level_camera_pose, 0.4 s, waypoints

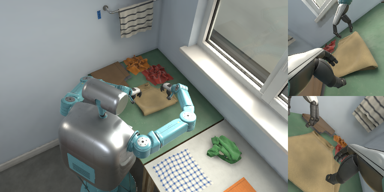R 199 1326 1088, -8 99 13, -50 -15 85, 57, tips 15 11 124, 21 83 125, 4 83 125. L -14 1319 1029, 5 100 6, -60 7 -80, 57, tips 15 -11 125, 21 -83 125, 4 -83 125. Base. Camera 2218, 3 78 62, 100 -3 0
R550831522492599513450485585057t500500500i500500500m500500500 L497830507505600506440507420057t500500500i500500500m500500500 B500500500

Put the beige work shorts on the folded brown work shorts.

R560835519495600508452491587058 L510832501501600507483507402057
